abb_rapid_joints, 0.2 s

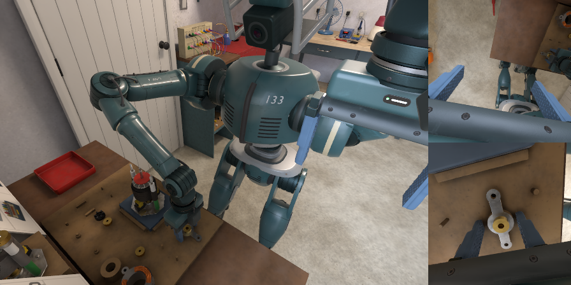R joints 102 17 -122 109 -88 59 -1, 374 -43 24, 0 1 -100, -100 1 0, 53. L joints 156 43 -123 89 -45 108 -140, 380 258 448, 0 0 -100, 0 -100 0, 110. Torso joints 377. Base. Camera 634 229 640, -65 -45 -61, -58 82 1
T_ROB_R: MoveAbsJ [101.7,17.0,-122.0,109.3,-88.4,59.1,-0.7], vmax, fine, tool0;
T_ROB_R: g_MoveTo 52.6;
T_ROB_L: MoveAbsJ [156.3,42.7,-122.6,89.0,-45.2,108.5,-140.1], vmax, fine, tool0;
T_ROB_L: g_MoveTo 110.0;
Set_torso [377.5];
Set_base [0.0,0.0,0.0];

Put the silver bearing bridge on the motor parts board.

T_ROB_R: MoveAbsJ [101.7,17.0,-122.1,109.6,-88.5,59.0,-0.4], vmax, fine, tool0;
T_ROB_R: g_MoveTo 54.6;
Set_base [-0.2,0.0,0.0];
